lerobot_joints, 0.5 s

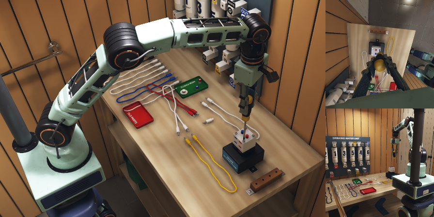R joints 34 38 21 66 -13 79 -125, 575 -221 1167, -1 1 -100, -93 -36 0, 28. Torso joints 444. Base. Camera -28 -877 2037, 30 64 -70, 86 -50 -9
{"j1.pos": 34.1, "j2.pos": 37.7, "j3.pos": 21.0, "j4.pos": 66.0, "j5.pos": -12.7, "j6.pos": 78.8, "j7.pos": -125.5, "grip.pos": 20, "t1.pos": 444.1, "forward.pos": 0.0, "left.pos": 0.0, "turn_left.pos": 0.0}

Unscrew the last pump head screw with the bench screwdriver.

{"j1.pos": 26.6, "j2.pos": 36.7, "j3.pos": 8.0, "j4.pos": 65.7, "j5.pos": -4.7, "j6.pos": 78.1, "j7.pos": -66.1, "grip.pos": 0, "t1.pos": 444.2, "forward.pos": -0.1, "left.pos": 0.1, "turn_left.pos": 0.0}
